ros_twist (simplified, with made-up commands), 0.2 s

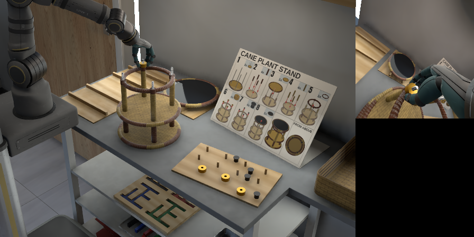R 416 -193 245, -1 0 -100, 97 -26 -1, 21, tips 12 21 104, 19 55 106, 3 55 105. Base. Camera -664 -1351 1005, 62 57 -53, 68 -74 1

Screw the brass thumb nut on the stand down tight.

twist: {linear: {x: 0.004, y: 0.000, z: 0.006}, angular: {x: 0.03, y: 0.00, z: -1.64}}
gripper: {position: 0.006}
thumb: {thumb_x: 0.000, thumb_y: 0.000, thumb_z: 0.000}
index: {index_x: 0.000, index_y: 0.000, index_z: 0.000}
middle: {middle_x: 0.000, middle_y: 0.000, middle_z: 0.000}
cmd_vel: {linear: {x: 0.000, y: 0.000}, angular: {z: 0.00}}
